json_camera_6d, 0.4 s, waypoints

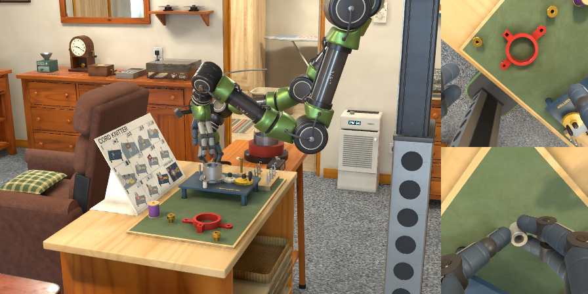R -39 69 2387, 7 95 31, 88 -20 42, 6, tips 0 -11 145, 12 11 146, -12 14 146. L -60 -3 1846, 1 96 28, -34 -26 90, 106, tips 0 62 146, 12 -61 147, -12 -60 147. Base. Camera 795, -1 -96 -28
{"right": {"position": [-0.039, 0.069, 2.387], "rotation": [-0.460, -0.240, 0.855, 0.885, -0.204, 0.419], "gripper": 0.006, "thumb": [0.000, -0.011, 0.145], "index": [0.012, 0.011, 0.146], "middle": [-0.012, 0.014, 0.146]}, "left": {"position": [-0.060, -0.003, 1.846], "rotation": [-0.939, 0.109, -0.327, -0.344, -0.255, 0.904], "gripper": 0.106, "thumb": [0.000, 0.062, 0.146], "index": [0.012, -0.061, 0.147], "middle": [-0.012, -0.060, 0.147]}, "base": [0.000, 0.000, 0.000]}

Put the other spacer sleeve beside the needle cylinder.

{"right": {"position": [-0.008, 0.033, 2.268], "rotation": [-0.269, -0.268, 0.925, 0.960, -0.152, 0.235], "gripper": 0.000, "thumb": [0.000, -0.008, 0.144], "index": [0.012, 0.008, 0.145], "middle": [-0.012, 0.010, 0.145]}, "left": {"position": [-0.060, -0.002, 1.845], "rotation": [-0.939, 0.108, -0.327, -0.344, -0.256, 0.903], "gripper": 0.106, "thumb": [0.000, 0.062, 0.146], "index": [0.012, -0.061, 0.146], "middle": [-0.012, -0.061, 0.146]}, "base": [0.000, 0.000, 0.000]}
